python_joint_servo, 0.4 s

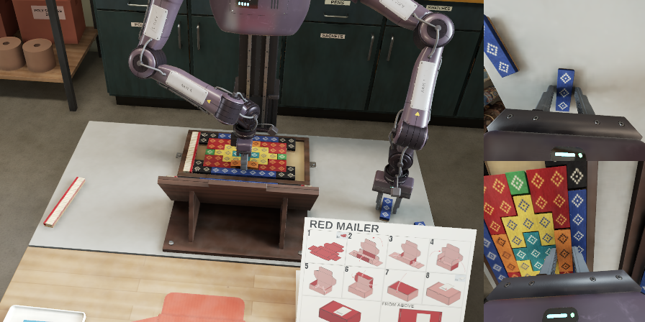R joints 19 23 -75 93 -62 -62 45, 230 -18 29, 0 0 -100, 100 -1 0, 29. L joints 47 62 -97 74 -41 -7 87, 366 431 5, 0 0 -100, -24 -97 0, 41. Torso joints 931. Base. Camera 1594 49 1204, -76 -4 -65, -8 100 2
right.servo_j([0.339, 0.393, -1.317, 1.630, -1.080, -1.085, 0.778])
right.gripper.move(0.029)
left.servo_j([0.815, 1.075, -1.697, 1.294, -0.709, -0.126, 1.513])
left.gripper.move(0.041)
torso.move(0.931)
base.move(0.000, 0.000, 0.000)

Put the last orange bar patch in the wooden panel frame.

right.servo_j([0.339, 0.392, -1.317, 1.629, -1.081, -1.086, 0.779])
right.gripper.move(0.044)
left.servo_j([0.816, 1.075, -1.697, 1.293, -0.711, -0.125, 1.513])
left.gripper.move(0.028)
